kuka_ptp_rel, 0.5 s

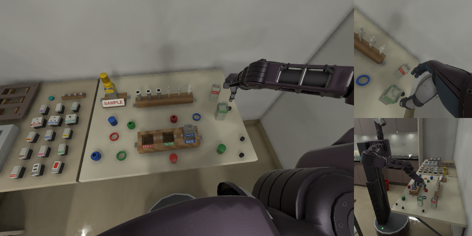R joints 103 81 -125 117 43 -52 74, 450 -361 189, 0 0 -100, 95 -30 0, 62, tips 13 2 104, 19 76 105, 5 76 105, -8 34 55, -18 33 50. Torso joints 774. Base. Head -19 58. Camera 115 -25 661, 51 -17 -84, -32 -95 0

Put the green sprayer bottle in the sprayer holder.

PTP_REL {A1 -7.31, A2 -3.26, A3 -0.77, A4 -3.58, A5 -7.90, A6 4.58, A7 8.01}
GRIP(62.1)
